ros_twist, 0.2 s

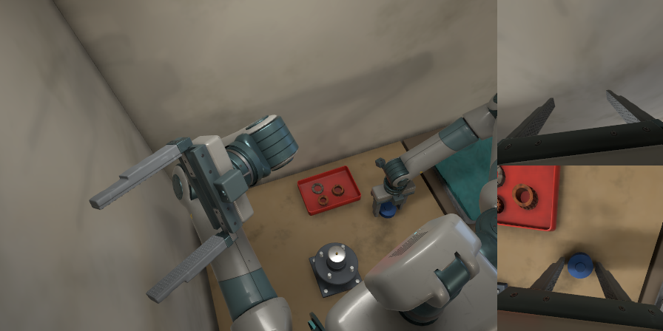R 420 -315 16, 0 0 -100, -22 -98 0, 76. L 238 321 946, -36 88 30, -60 3 -80, 128. Camera -9 212 1379, 53 -12 -84, -45 -88 -16

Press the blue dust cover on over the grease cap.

right_twist: {linear: {x: 0.000, y: 0.000, z: 0.000}, angular: {x: 0.00, y: 0.00, z: 0.00}}
right_gripper: {position: 0.076}
left_twist: {linear: {x: 0.000, y: 0.000, z: 0.000}, angular: {x: 0.00, y: 0.00, z: 0.00}}
left_gripper: {position: 0.128}
